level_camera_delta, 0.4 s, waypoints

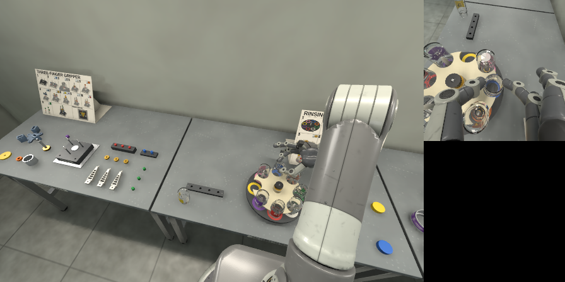R 324 711 489, -66 74 13, 17 -3 99, 34, tips 0 -30 175, 30 95 176, 0 27 178, -30 94 176. Base. Camera 854, 0 75 66, 100 0 0

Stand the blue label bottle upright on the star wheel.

R500510498500500498485t500520493i500500500m500468486r500500500 B500500500
